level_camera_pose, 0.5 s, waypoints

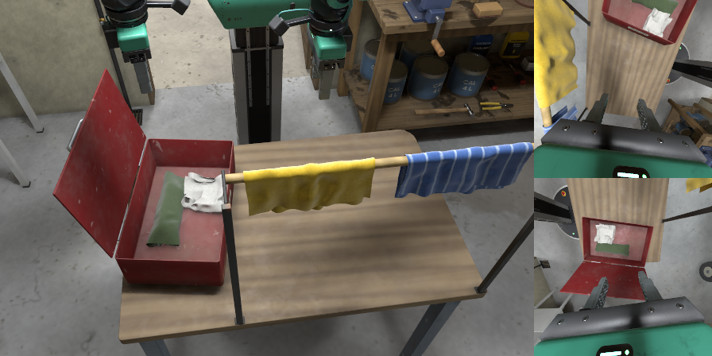R -234 552 712, 0 100 0, 26 0 -96, 56. L 104 579 725, 0 100 0, -13 0 99, 54. Base. Camera 1091, 0 77 64, 100 0 0
R441638428500600500526500404056 L526645431500600500487500599054 B500500500

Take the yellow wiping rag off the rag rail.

R484637400500600500516500401056 L543639394500600500487500599054
